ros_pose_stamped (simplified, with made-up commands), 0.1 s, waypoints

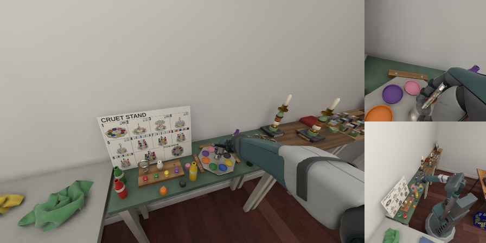R 516 254 52, -4 23 -97, 99 15 0, 18, tips 6 31 122, 25 63 126, 6 66 125. Base. Camera 19 215 570, 74 38 -55, 46 -89 0
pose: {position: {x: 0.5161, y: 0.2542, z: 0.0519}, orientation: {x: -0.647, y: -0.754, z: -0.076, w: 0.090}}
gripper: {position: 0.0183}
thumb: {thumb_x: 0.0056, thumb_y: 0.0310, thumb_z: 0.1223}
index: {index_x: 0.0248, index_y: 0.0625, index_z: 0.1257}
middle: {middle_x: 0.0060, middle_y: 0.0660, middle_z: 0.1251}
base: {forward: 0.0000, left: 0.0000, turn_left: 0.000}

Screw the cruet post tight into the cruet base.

pose: {position: {x: 0.5165, y: 0.2515, z: 0.0521}, orientation: {x: -0.649, y: -0.751, z: -0.078, w: 0.092}}
gripper: {position: 0.0036}
thumb: {thumb_x: 0.0112, thumb_y: 0.0390, thumb_z: 0.1213}
index: {index_x: 0.0240, index_y: 0.0577, index_z: 0.1245}
middle: {middle_x: 0.0056, middle_y: 0.0608, middle_z: 0.1241}
